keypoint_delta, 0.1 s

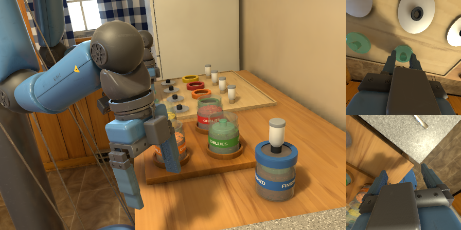R -60 285 393, 12 99 -8, -57 0 -82, 94. L -126 374 1083, 0 100 -1, 22 -1 -98, 39. Base. Camera 410, -4 39 92, 99 10 0

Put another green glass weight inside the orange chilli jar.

R500500500 L500500500494500529507499471 B500500500
